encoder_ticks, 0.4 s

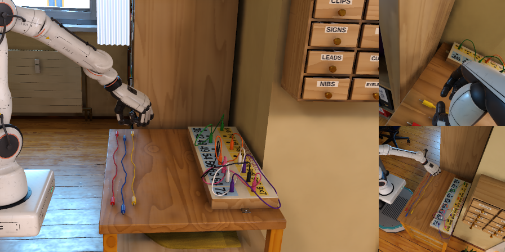R joints -47 -2 125 -46 34 71, 449 363 826, -5 21 -98, 100 1 -5, 3, tips 25 49 154, 25 85 157, 9 62 105, -14 57 94, -30 56 84. Torso joints 332. Base. Camera 454 -1249 1438, 12 93 -35, 99 -11 5
1515,2027,3474,1529,2433,2852,3,25,49,154,25,85,157,9,62,105,-14,57,94,-30,56,84,332,0,0,2048

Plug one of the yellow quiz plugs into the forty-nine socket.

1511,2041,3492,1502,2407,2900,3,25,49,154,25,85,156,9,62,106,-14,57,94,-30,56,84,332,0,0,2048
